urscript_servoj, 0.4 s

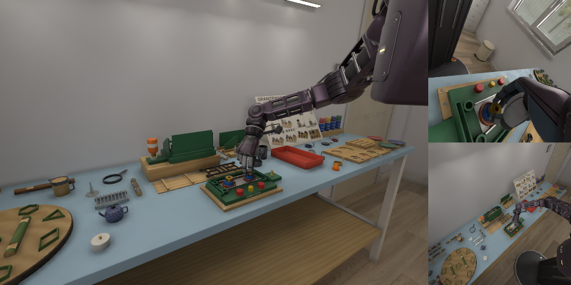R joints 28 59 -48 80 104 -68 -93, 395 -287 60, 0 0 -100, -5 100 0, 16, tips 12 23 104, 20 51 106, 5 52 105, -8 36 47, -18 35 42. Torso joints 753. Base. Camera 144 316 355, 52 -80 -29, -84 -55 -1
servoj([0.4812, 1.0271, -0.8330, 1.3958, 1.8147, -1.1869, -1.6279])
rq_move(204)
set_thumb([0.012, 0.023, 0.104])
set_index([0.020, 0.051, 0.106])
set_middle([0.005, 0.052, 0.105])
set_ring([-0.008, 0.036, 0.047])
set_little([-0.018, 0.035, 0.042])
set_torso([0.753])
set_base([0.000, 0.000, 0.0000])

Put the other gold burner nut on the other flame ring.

servoj([0.2970, 1.1554, -0.7896, 1.6160, 1.7229, -0.7354, -1.0672])
rq_move(251)
set_thumb([0.015, 0.044, 0.097])
set_index([0.018, 0.038, 0.101])
set_middle([0.005, 0.043, 0.101])
set_ring([-0.009, 0.036, 0.047])
set_little([-0.018, 0.035, 0.043])
set_base([0.000, 0.000, 0.0001])
